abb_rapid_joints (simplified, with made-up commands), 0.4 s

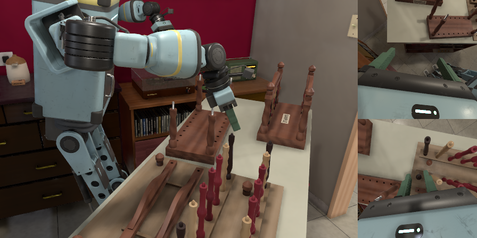R joints 120 73 -120 109 -104 60 -138, 482 -420 217, 42 -2 -91, -3 -100 0, 32. L joints 127 104 -110 136 96 -60 -7, 339 351 297, 49 -42 -76, -65 -76 0, 110. Torso joints 512. Base. Camera 265 -1178 585, 7 90 -42, 100 -7 2
T_ROB_R: MoveAbsJ [119.6,72.7,-119.9,109.0,-104.3,59.7,-137.5], v10, fine, tool0;
T_ROB_R: g_MoveTo 32.0;
T_ROB_L: MoveAbsJ [126.9,103.5,-109.7,136.3,96.0,-60.0,-7.0], v10, fine, tool0;
T_ROB_L: g_MoveTo 110.0;
Set_torso [512.5];
Set_base [0.0,0.0,0.0];

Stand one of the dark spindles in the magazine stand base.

T_ROB_R: MoveAbsJ [118.4,72.5,-120.2,108.6,-105.3,58.4,-136.9], v30, fine, tool0;
T_ROB_L: MoveAbsJ [126.7,103.4,-109.7,136.4,95.8,-59.9,-6.7], v10, fine, tool0;
Set_base [-0.1,0.0,0.0];
